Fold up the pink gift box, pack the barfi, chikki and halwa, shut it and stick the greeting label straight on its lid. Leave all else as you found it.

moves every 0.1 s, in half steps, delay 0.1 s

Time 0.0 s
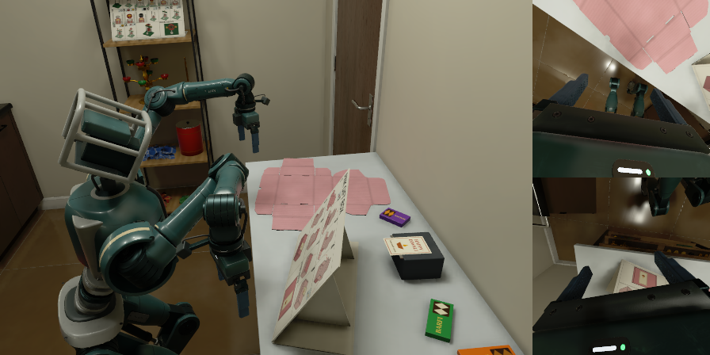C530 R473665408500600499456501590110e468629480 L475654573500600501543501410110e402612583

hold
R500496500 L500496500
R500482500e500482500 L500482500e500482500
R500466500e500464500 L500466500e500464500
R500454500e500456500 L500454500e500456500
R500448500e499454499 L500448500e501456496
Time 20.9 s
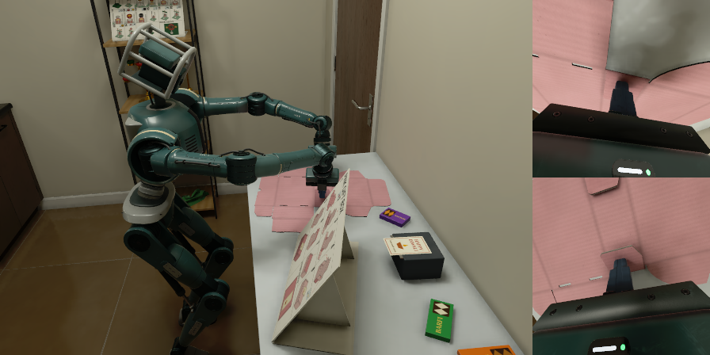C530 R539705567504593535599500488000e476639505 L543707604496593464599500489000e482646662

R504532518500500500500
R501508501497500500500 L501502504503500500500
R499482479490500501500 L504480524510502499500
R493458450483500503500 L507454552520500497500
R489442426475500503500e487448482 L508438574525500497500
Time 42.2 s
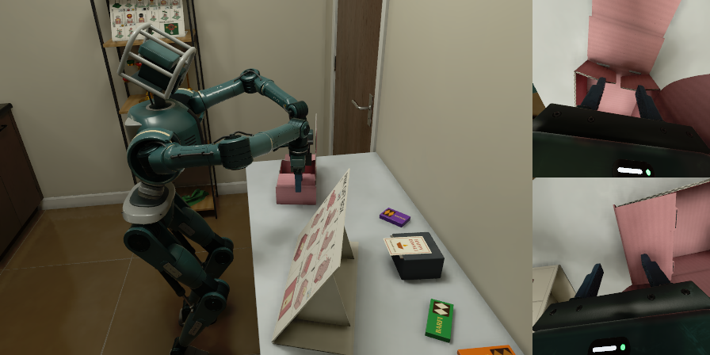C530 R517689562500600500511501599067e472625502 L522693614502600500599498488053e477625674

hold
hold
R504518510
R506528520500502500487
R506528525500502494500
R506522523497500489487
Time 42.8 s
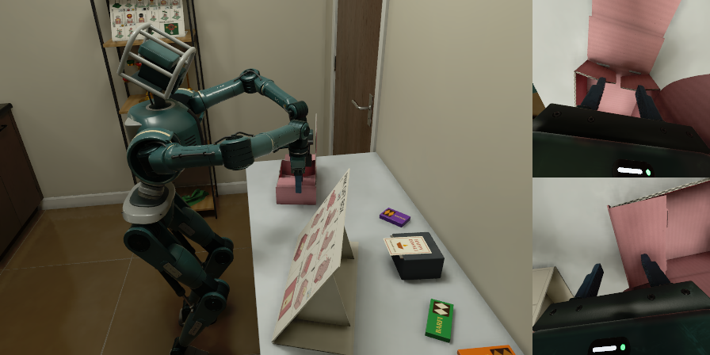C530 R518692564500600500511500599063e473626504 L522693614502600500599498488054e477625674

R503518517493500484500
R503518511489500480503
R503522506484500476500
R504526501483498475500
R503528497486498475497
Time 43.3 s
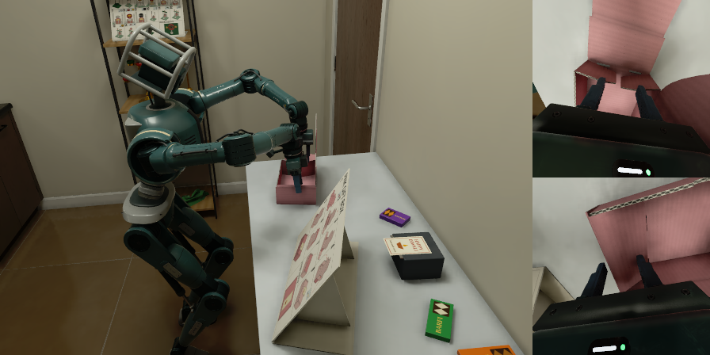C530 R518697568519598491511507599053e474624508 L522693614501600500599499488054e477625673

R503530494486498475489e503490514
R501532490489498475500
R500530489494498475489
R500522486499498476500
R500516486499496479483
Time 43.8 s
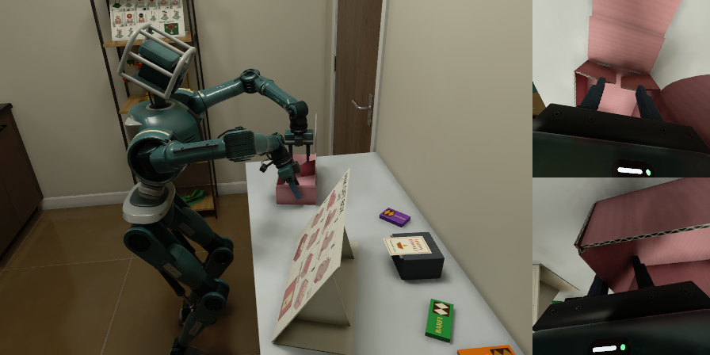C530 R518703566541590484511513599034e474623509 L522693614501600500599499488054e477625673

R499512482497498489500
R499508479497502497490
R500504480494504500490
R503500480493504501490
hold
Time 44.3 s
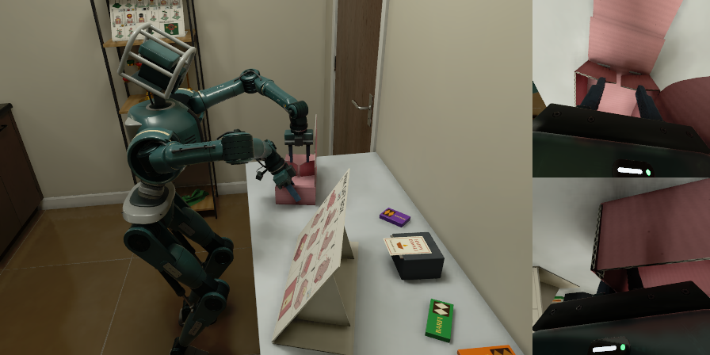C530 R517704564551585487510509599016e473624505 L522692614501600500599499488054e477625673

hold
hold
R503504489493502501495
hold
R503502489493504501504
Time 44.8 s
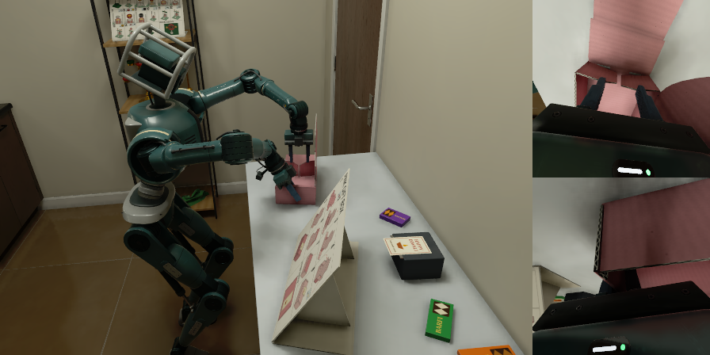C530 R517704563551585487510509599013e473624504 L522692614501600500599499488054e477625673

hold
hold
R504502496493502501492
R504502501
R504504501490502501497 L499522501500500503500
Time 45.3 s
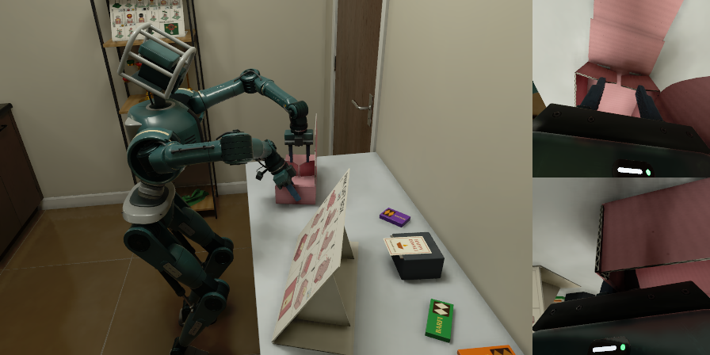C530 R517703563551585488510508599010e472623504 L522692614501600500599499488054e477625673

R504506499490504501500
R504512499497504500500
R506518500504502499500
R504528501507502499500
R506532503506502500500
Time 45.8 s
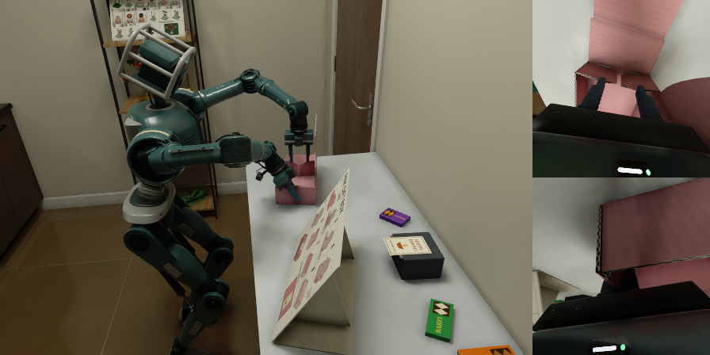C530 R517705563551585493510502599009e472626501 L521693614501600500599499488054e477625673

R504542501501502501500
R503546500499500504510
R503548497492500506500
R501546493486500506500
R504540493487502501500
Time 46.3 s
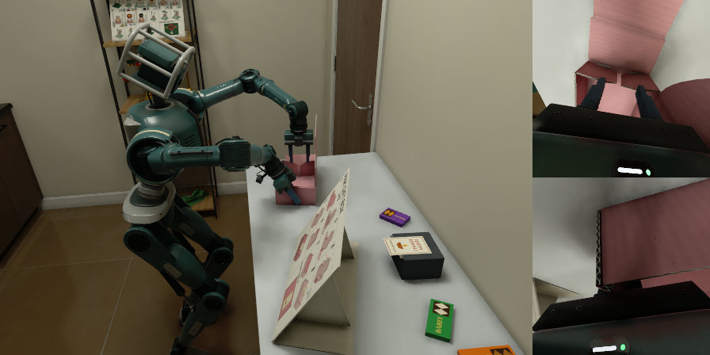C530 R517707563550586493510503599019e472627502 L521693614501600500599499488054e477625673

hold
R507538496
hold
hold
R508516500492502494497
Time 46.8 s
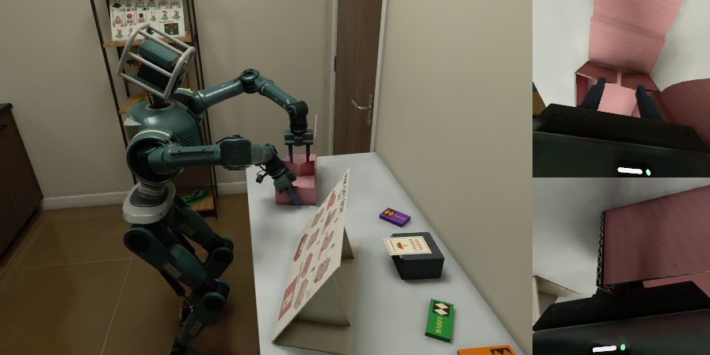C530 R517708563548587491510505599019e473627502 L521693614501600499599499488054e477625673

R508496503489502494487
R508488503489502494500
R508488503
R507492501
hold
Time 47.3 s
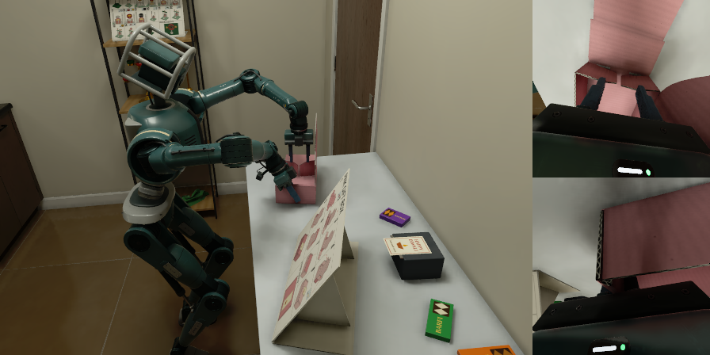C530 R517705564548587489510507599009e472625503 L522692615501600500599499488054e477625674

R507500499490502493500
hold
hold
R507512499494502494500
R507524499497502494500
R507528499e510508516
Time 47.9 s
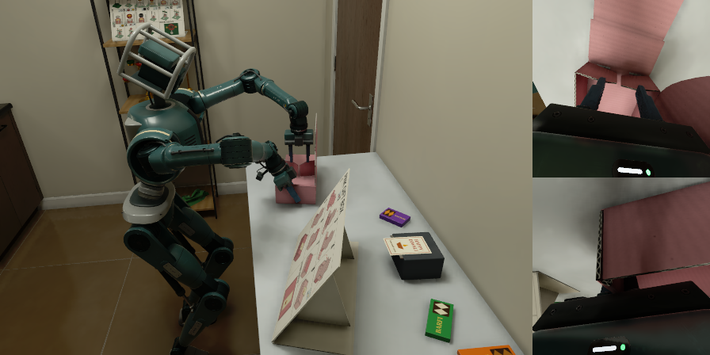C530 R517707563548587492510504599009e472626502 L522692614501600500599499488054e477625673

R507530499492502494508e513508524
R506536497
R506542497
R506542497
R506542497
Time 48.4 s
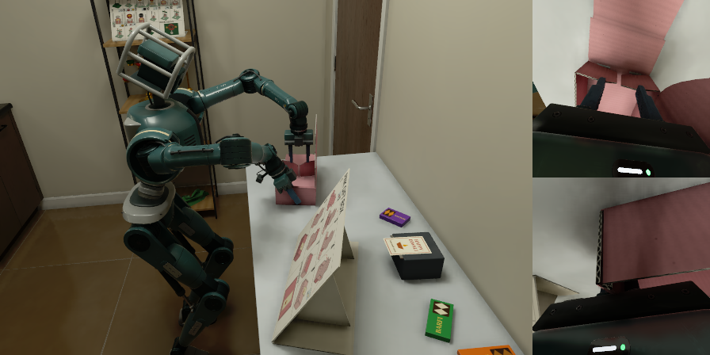C530 R517707563550586492510504599010e472626503 L521693614501600500599498488054e477625673

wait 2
R506544494492504497510
R506546492492504497509
R506550492
R506550492
R506552492
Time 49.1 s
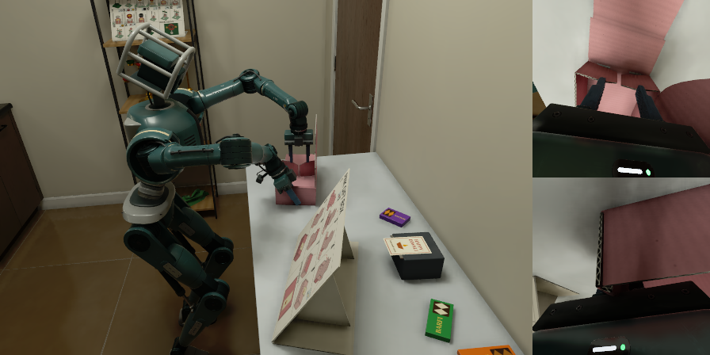C530 R517708563549587492510504599019e473626503 L521692614502600499599498488054e477625673

R506554492
hold
R506506500500500500500 L506506500500500500500
R506504500500500500500
L506506500500500500500
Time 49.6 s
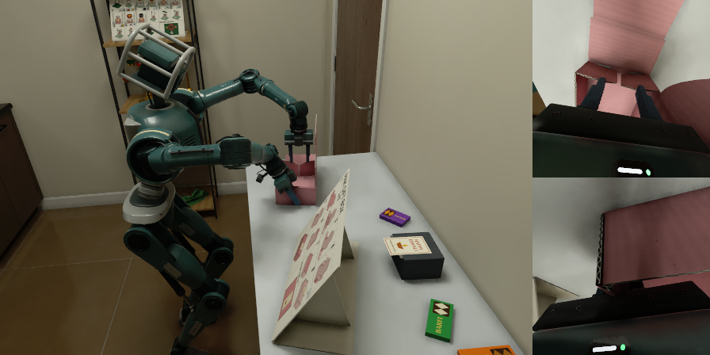C530 R517707564545589494508503600019e472626502 L522692614502600499599498489054e476625674

hold
hold
hold
R504498501501502513509 L500516500
R504484504506504528519 L500522500
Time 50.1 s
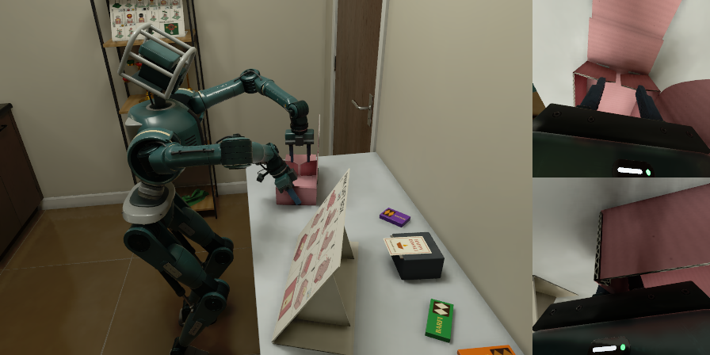C530 R517707564546589492509504600019e472625502 L522692614502600499599498489054e477625673

R506472508507504533500 L500524500
R504470510508504531500
R504480507506502520500
R503494503503500508500
hold
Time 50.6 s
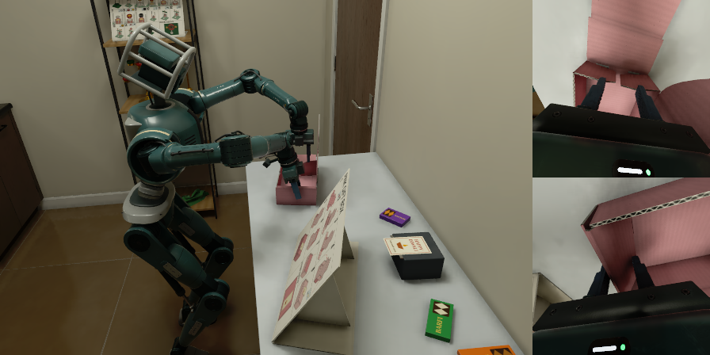C530 R517701565524597496511501599038e472624503 L522692614503600499599497489053e477625674

hold
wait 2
R504504499
R503506497
hold
hold
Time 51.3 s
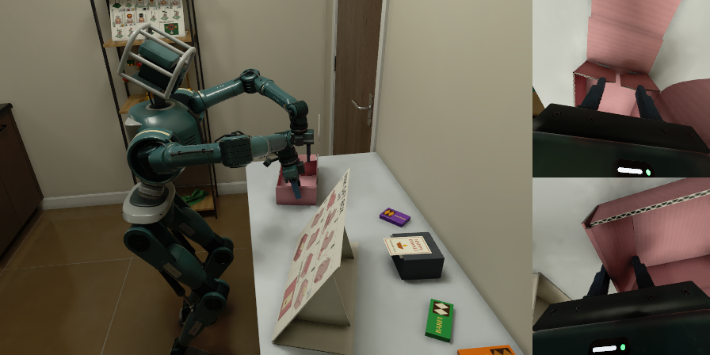C530 R517701565523597497511501599038e472625503 L522692614503600499599497489053e477625674

hold
R501510504492502506503
R499516507484504510500
R499520507484504510500
R501520501489502508487
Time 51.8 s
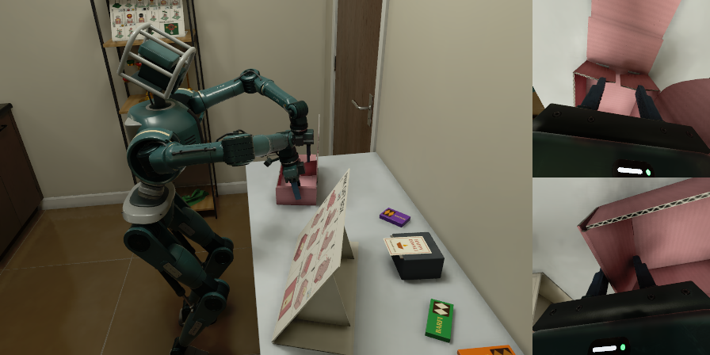C530 R517702566520598491512507599041e474625507 L522692614503600499599497489053e477625674

R501516496493500507500
R503512492497500506490
R503510494500500503485
R503506492500500500490
R501500490500500500490
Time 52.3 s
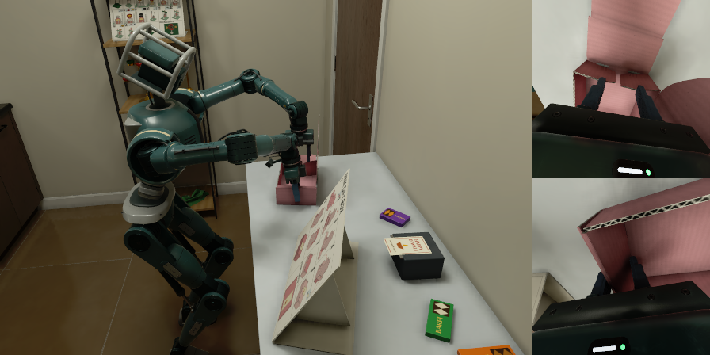C530 R517705564514598485513513598030e475626510 L522692614503600499599497489053e477625673

R503500494500500500490
R503498497500500500490
R504500499500500500492
hold
hold
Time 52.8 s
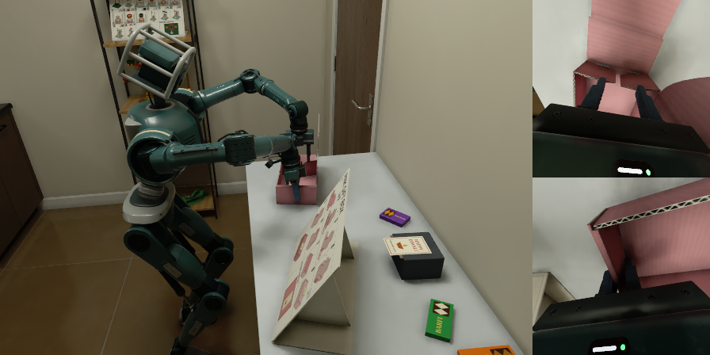C530 R516704563515598487512511599013e474626507 L522692614503600499599497489053e477625674

hold
R503504497
hold
R503504497493502499500
R503506497494500486500 L500526503
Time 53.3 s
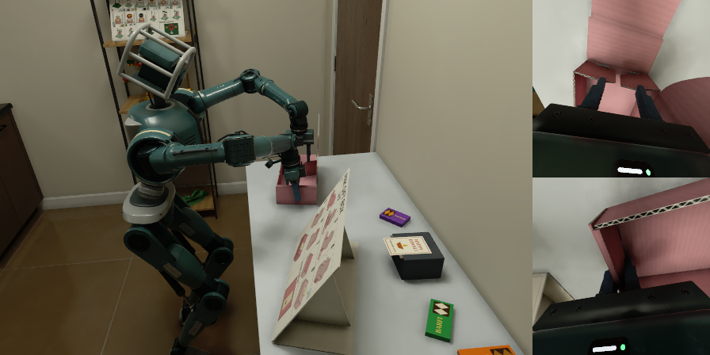C530 R516704563515598488512510599012e474626507 L522692614503600499599497489053e477625674

R504508499494500469500 L500528503
R504510499492500460500e494478500
R504510499493500459500e497482506
R504514499493500462500
R501518499494502469500
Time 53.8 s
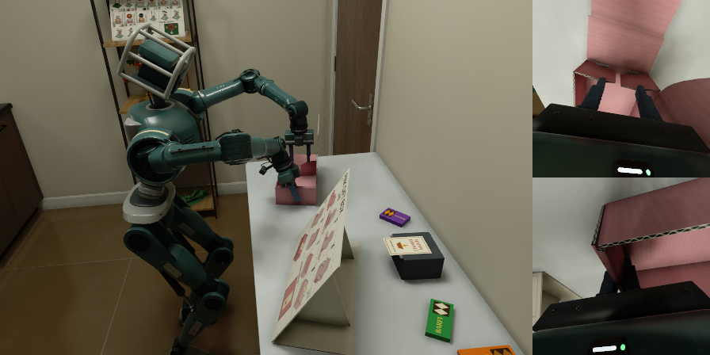C530 R517705563538592490511506599012e472623504 L522692614503600499599497488053e477625674

R500518500494502480500
hold
hold
R500526497493504501500
R499534496490502501500
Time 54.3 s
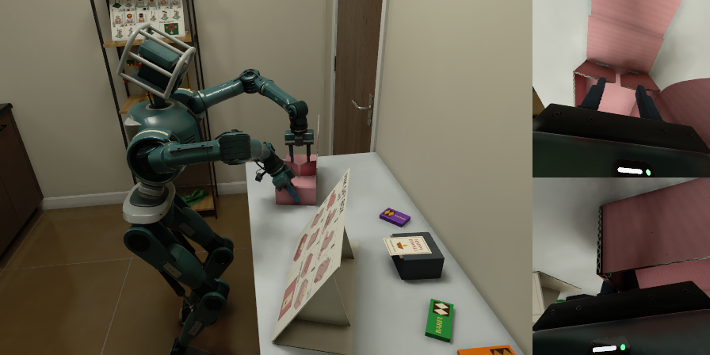C530 R517705563553584490512504599010e472623504 L522692614503600499599497488053e477625674

R499540496
R500546494490504504509
R499552493487504504500
R500554492
R501552493489504500509
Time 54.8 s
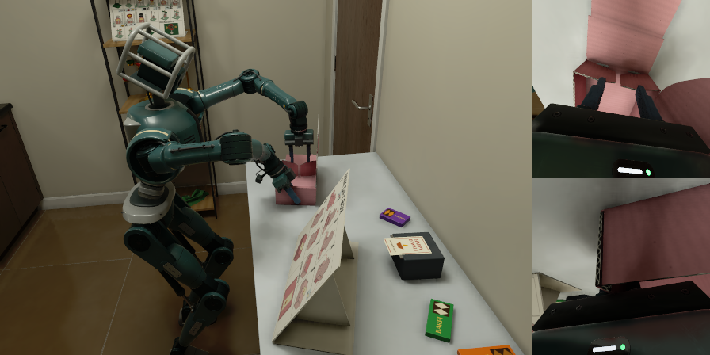C530 R517707563551585487511508599014e473624505 L522692614503600499599497488053e477625673

hold
R506506500500500500500 L506506500500500500500
R506506500500500500500
hold
R503508500 L501508501
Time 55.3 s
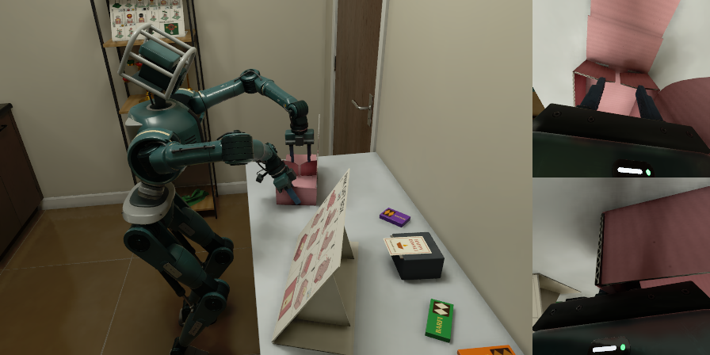C530 R517707563549586488511507599013e473624505 L523692614503600498599497488054e477625674

hold
R503508500499502499504 L501506501500500500490
R500514500501502496500 L493486521499500501500
R497522500506504494500 L483466545494500503480
R496524499 L483470574490500504500
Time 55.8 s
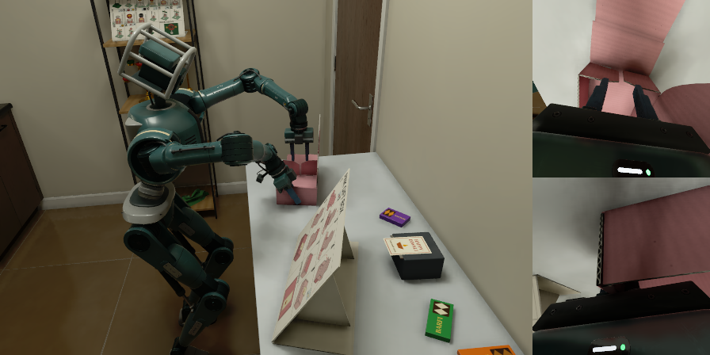C530 R517707563550586491512504599010e473624504 L522690617502600498599498488040e476624675

R496524499499502496500 L493496595489500506481
L503516605484500507500
L507524603479500507487
L514526605475500506500e452532571
L518528600473500504492
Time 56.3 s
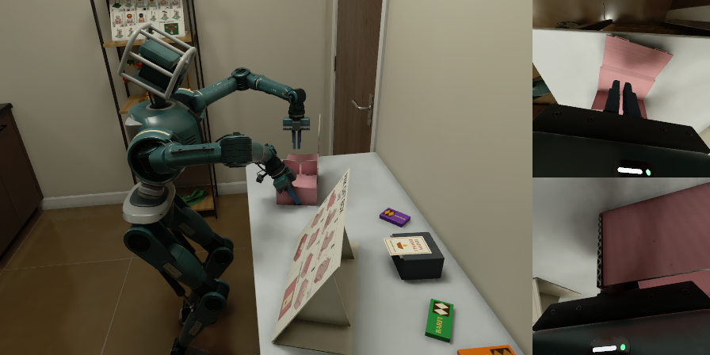C530 R517707563551586492513502599009e472625503 L521691645497598479599501488005e462630701

L523540582477500503500
L523556559484500501500
L518544533493500501500
L510522513
L504506501
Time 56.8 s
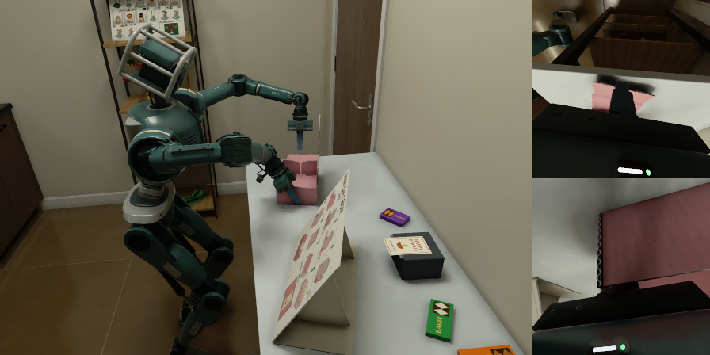C530 R517707563551586492513502599009e472625503 L526700659495594466599501488000e459638705

L501502501500500500500
hold
hold
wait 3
L504504499
hold
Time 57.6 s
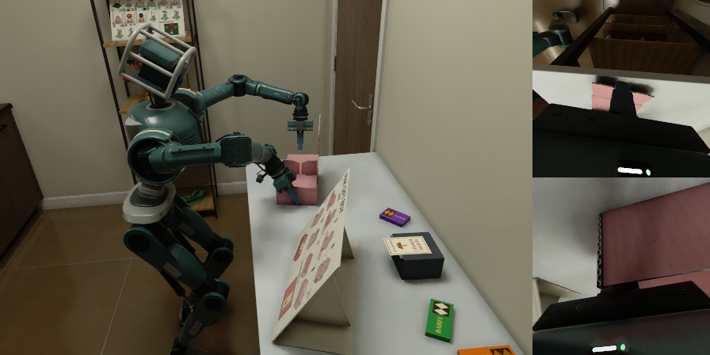C530 R517707563551586492513502599009e472625503 L526700659495594466599500488000e459638705

L501502499
hold
hold
L506526494500502500500
L510546487500504500500
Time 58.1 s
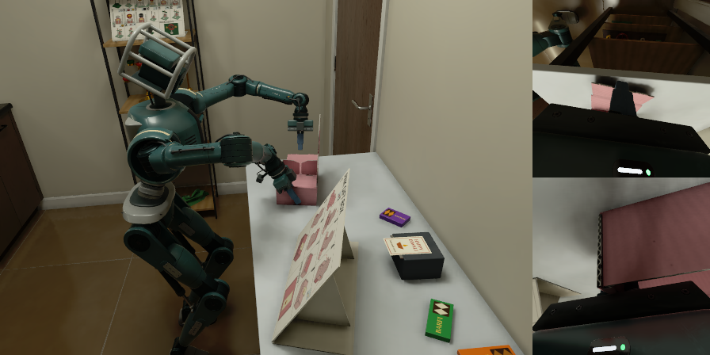C530 R517707563551586492513502599009e472625503 L526701659496594466599500488000e460638705

L507534476
L503506472
L499486473
L499474476
L497470466497502500500
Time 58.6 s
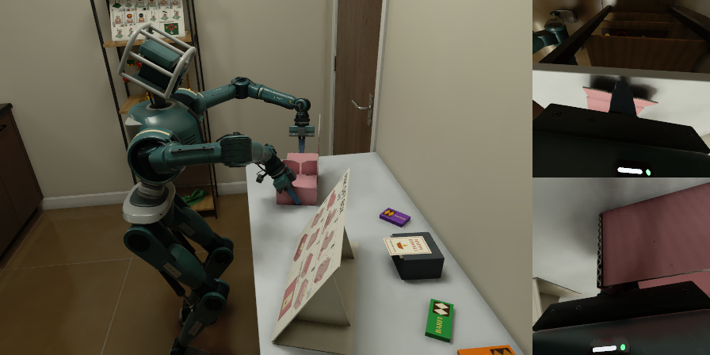C530 R517707563551586492513502599009e472625503 L527704653495594467599500487000e462640702

L496472462493500501500
L494478455484500504500
L494490452479500504500
L497524460483500503500
L497546472492502500500e507518493
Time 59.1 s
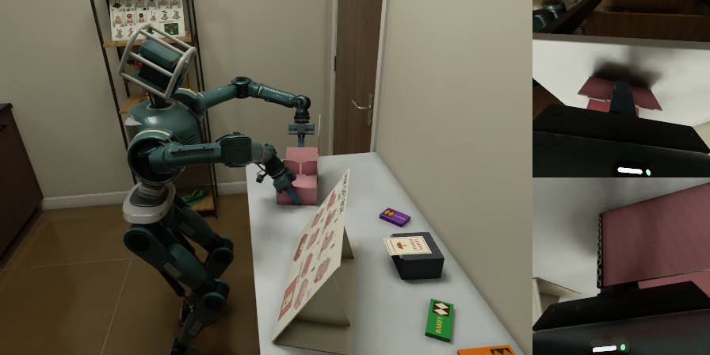C530 R517707563551586492513502599010e472625503 L525700643493589456599501486000e463641701

R496524499 L493530470496512496500
L486514463501526490510
L477490460513556476507
L479450473523580463517
L477442469531596463500
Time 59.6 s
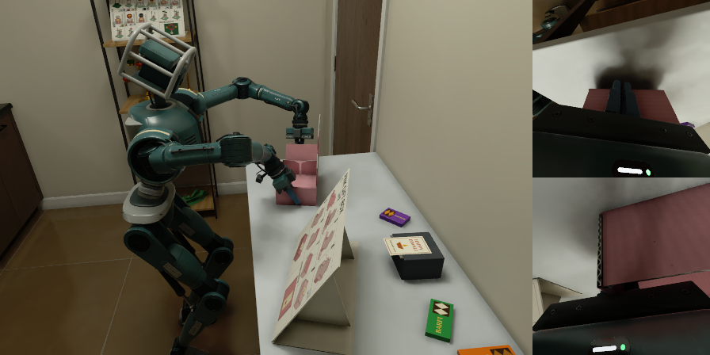C530 R517707563551586492512502599010e472625502 L522697637495594465586486450010e464637700

L484446465534600469522e525450458
L500454458535602476500e535450436
L516460453534602483519
L530470451524596490500
L535482451513582496518
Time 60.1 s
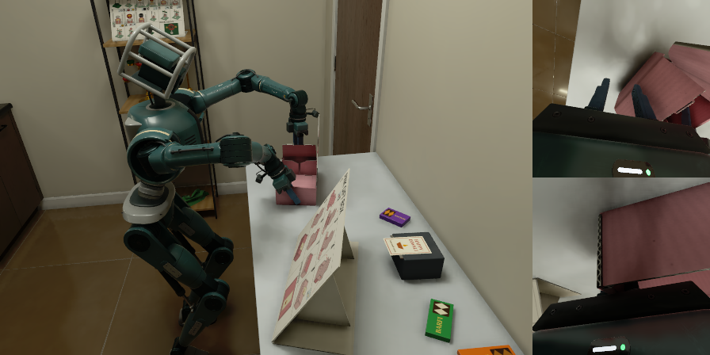C530 R517707563551586492512502599009e472625503 L523686626499600497508497400046e473627683

L523494458506548500500
L506504466501516499514
L499516470
L499524476
L500520486
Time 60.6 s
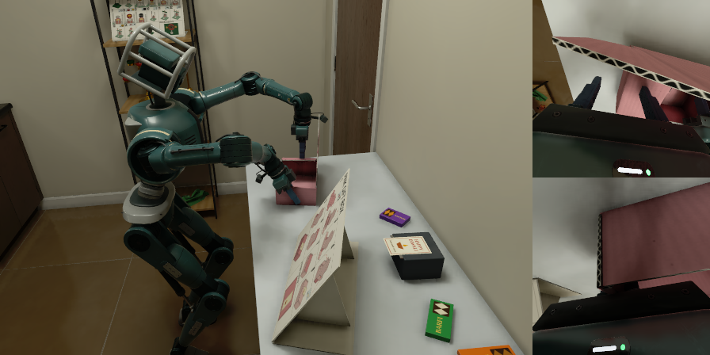C530 R517707563551586492512502599009e472625503 L525687617500600500486500401068e477628674

hold
hold
L501504499
L501506496
L500516489
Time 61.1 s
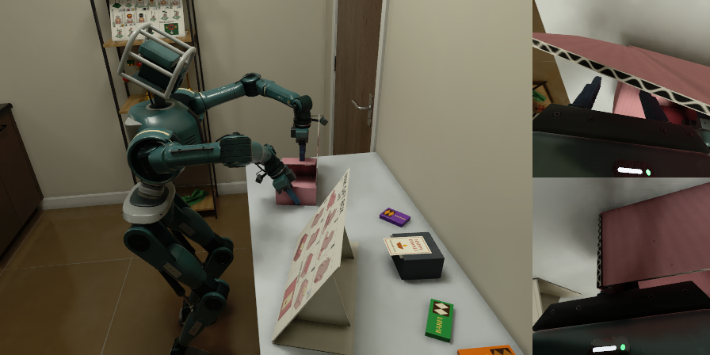C530 R517707563551586492512502599009e472625503 L525688616500600500486500401068e477629674

L499526482500500500487
L500526477500500494500
L499520479500500489483
L500516483501500484500
L501516490504500479504
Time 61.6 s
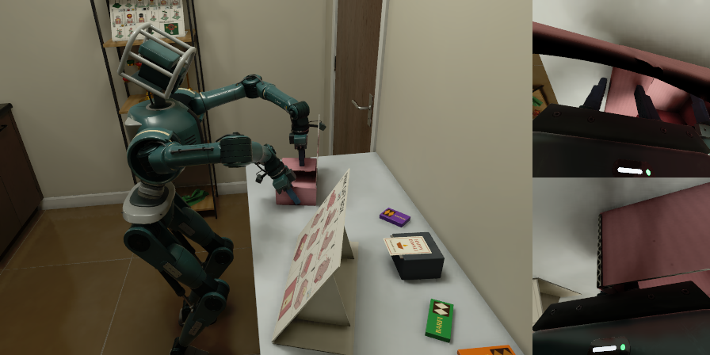C530 R517707563551586492512502599009e472625503 L524693611508600500486501401049e478630673

L503520494507500473500
L503526497509502472500
L503528500509502472497
L504532501506502472488e499494501
L503536503501504473500
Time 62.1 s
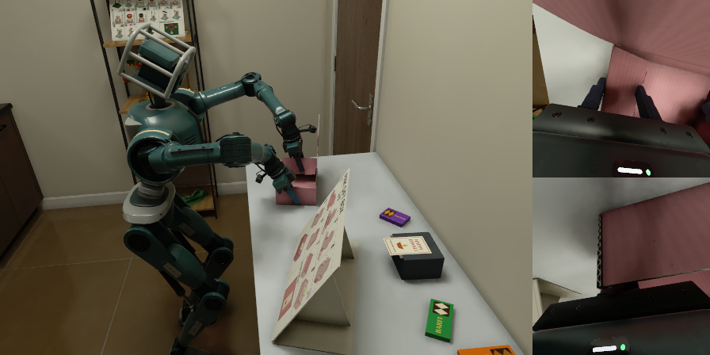C530 R517707563551586492512502599009e472625503 L525697612534594508487513402045e477627674

L500540500496504476485
L499536504494504477500
L497530503494504480481
L497526506496502490500
L496522507499500499490
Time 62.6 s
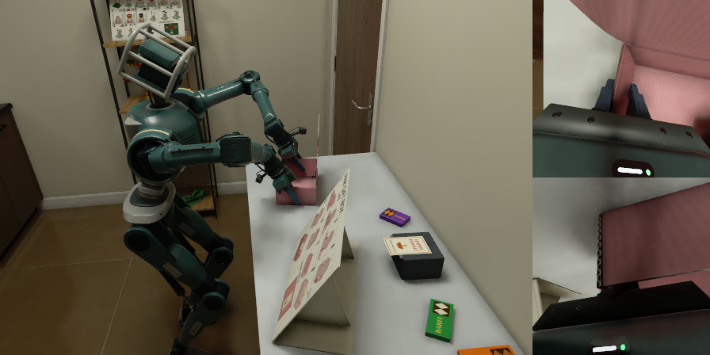C530 R517707563551586492512502599009e472625503 L526700615553585502485512402023e475628680

L496520507501498501490
L496516507503498503490
L497514506503498503490
L497512503
hold
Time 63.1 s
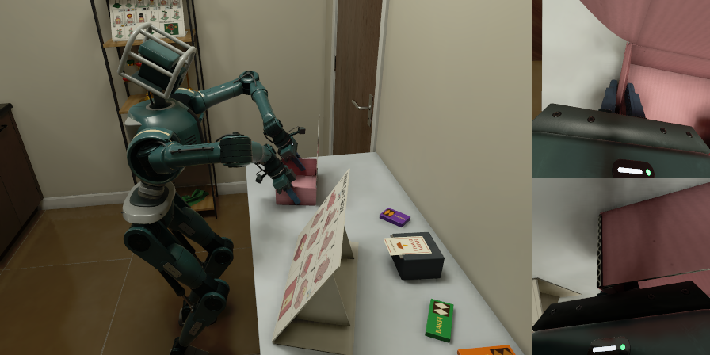C530 R517707563551586492512502599009e472625502 L525701616553585501485510402016e474629682

hold
L497510503506498503494
hold
hold
hold
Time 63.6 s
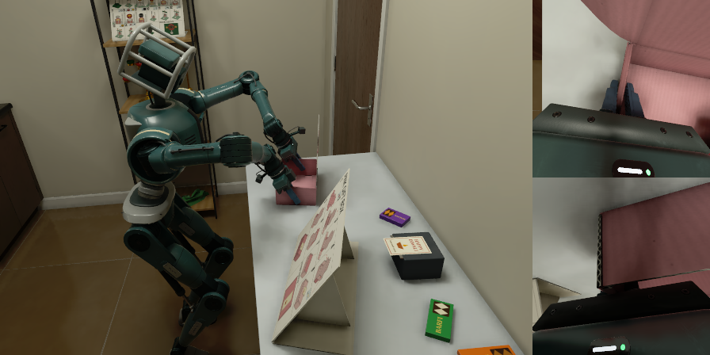C530 R517707563551586493512502599009e472624502 L525701616552585501485510402014e474629682

hold
L497510500504498501504
hold
hold
hold
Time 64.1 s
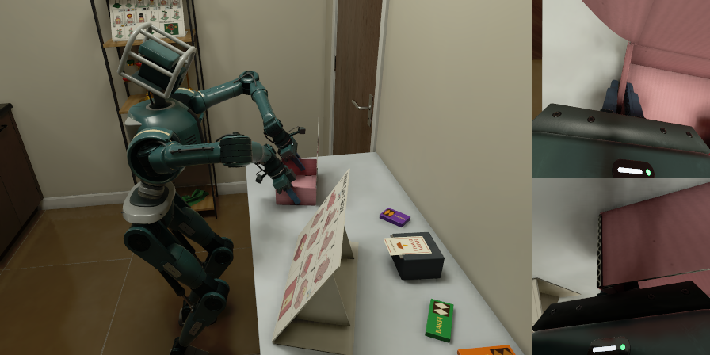C530 R517707563551586493512502599009e472624502 L525701616552585501485510402013e474629682

hold
hold
hold
hold
hold
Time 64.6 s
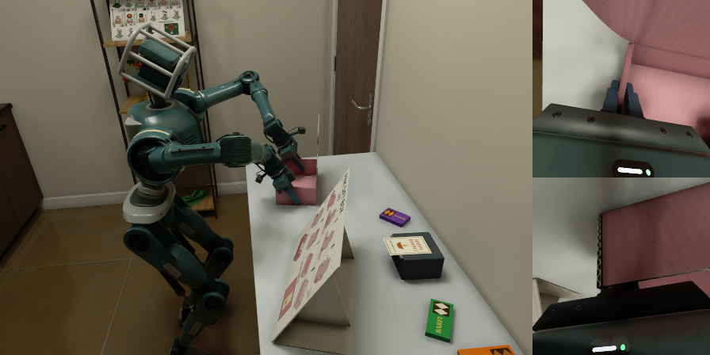C530 R517707563551586493512502599009e472624502 L525702616552585501486510402012e474629682

hold
L499508499500498503500
L499508499496498501500
L499516499496500501500
L499526499496498501500
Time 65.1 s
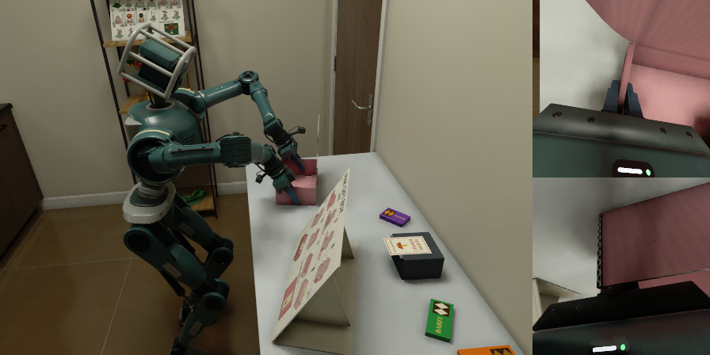C530 R517707563551586493512502599009e472624502 L525702616552585498486507401011e474629683

hold
hold
L500520500
hold
L500518500504500504509
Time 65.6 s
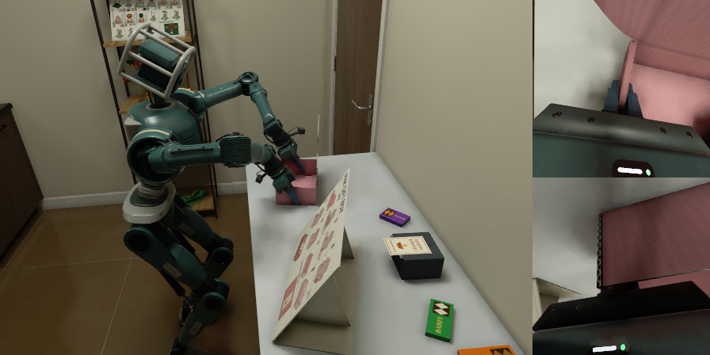C530 R517707563551586493512502599009e472625502 L525703616552585496486504401010e473631685

L500526500506500503500
L501530501507500501500
L501532501507500501500
L500534503508498500509
L500540503510498501500
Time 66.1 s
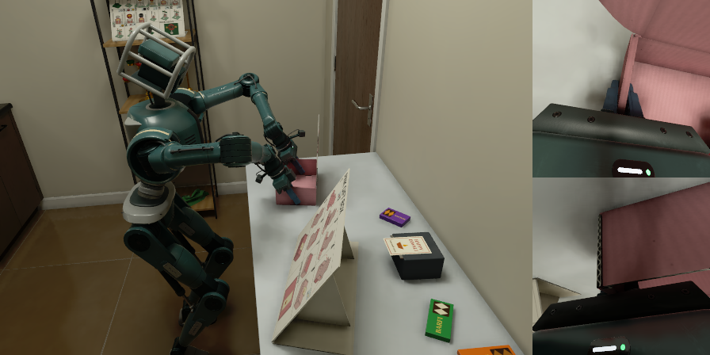C530 R517707563551586493512502599009e472625503 L525706616552585498485507401013e474632683

L500544503508498500500
L501542504507500499509
L503538503
L503524500501498499500
L503512500499498499500
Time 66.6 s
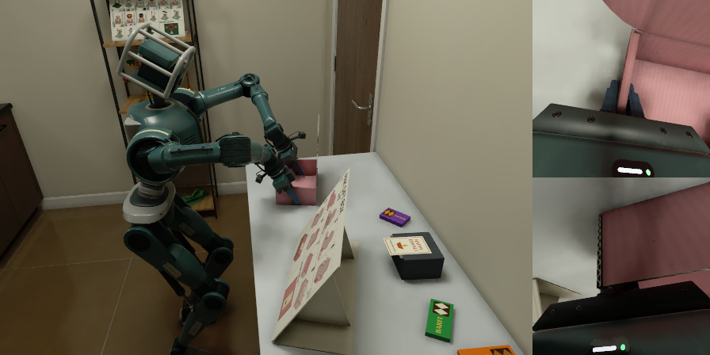C530 R517707563551586493512502599009e472625503 L525707616550587500485508401014e475632682

L504510499
hold
L504510499501500496500
hold
hold
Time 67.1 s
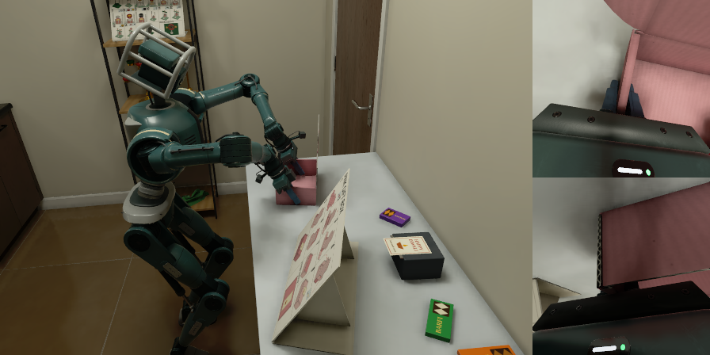C530 R517707563551586493512502599009e472625502 L525707616551586499486507401014e475632683

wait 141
L503518503500500497510
R500522497496502499512 L504524504500500497505
R501514499497504497500 L503532506
R500500500501506499518 L503538506
R494468503503504508500 L503538506
